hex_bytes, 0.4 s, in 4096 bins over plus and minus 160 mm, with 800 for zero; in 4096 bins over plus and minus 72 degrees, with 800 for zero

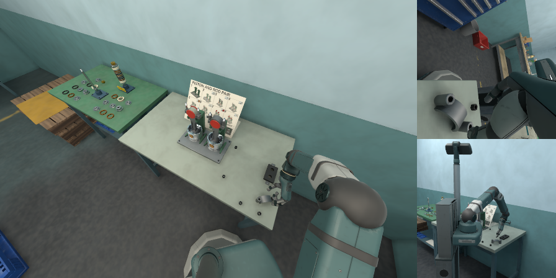R 322 749 165, -44 90 -3, 8 0 -100, 35, tips 15 12 125, 15 81 125, 6 43 74. Base. Head 79 55. Camera 841, 0 82 57, 100 0 0

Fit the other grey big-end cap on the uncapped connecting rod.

8887F39507FE811800A2A800800800800800800800800800800800800800800
